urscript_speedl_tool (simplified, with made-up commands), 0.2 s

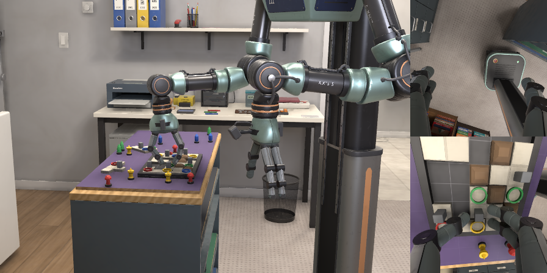R -114 409 1546, 11 99 -4, 99 -11 0, 26, tips 0 -22 146, 12 21 147, -12 21 147. L 131 336 1086, 0 100 0, -30 0 96, 126, tips 0 75 145, 12 -74 147, -12 -74 147. Base. Camera 464, 0 21 98, 100 -1 0

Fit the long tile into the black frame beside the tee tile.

right: speedl(in_tool([0.008, -0.054, -0.079, 0.00, 0.02, 0.11]), a=5)
right: rq_move(202)
right: set_thumb([0.000, 0.000, 0.000])
right: set_index([0.000, 0.000, 0.000])
right: set_middle([0.000, 0.000, 0.000])
left: speedl(in_tool([0.000, 0.000, 0.000, 0.00, 0.00, 0.00]), a=5)
left: rq_move(0)
left: set_thumb([0.000, 0.000, 0.000])
left: set_index([0.000, 0.000, 0.000])
left: set_middle([0.000, 0.000, 0.000])
set_base([0.000, 0.000, 0.00])
